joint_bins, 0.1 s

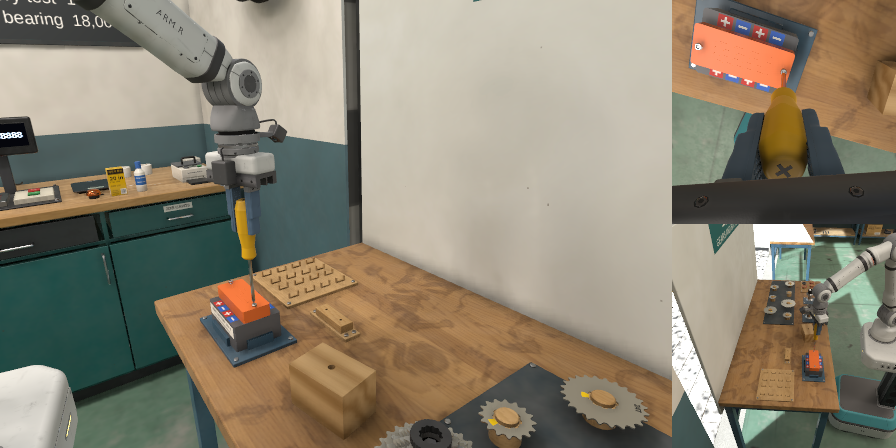R joints -31 13 110 0 58 -1, 452 233 234, -1 0 -100, 53 -85 0, 27. Torso joints 494. Camera 319 -433 446, 39 87 -31, 91 -42 -3

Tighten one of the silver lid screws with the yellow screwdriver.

128 129 127 128 129 84 0 128
